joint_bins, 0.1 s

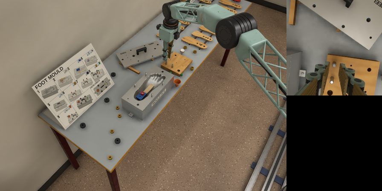R joints 26 73 42 0 65 -26, 998 -476 99, 0 1 -100, 0 -100 -1, 26. Torso joints 204. Base. Camera 427 577 1187, 36 -50 -79, -81 -59 1

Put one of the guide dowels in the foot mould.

128 130 127 128 127 128 38 128 128 128 128
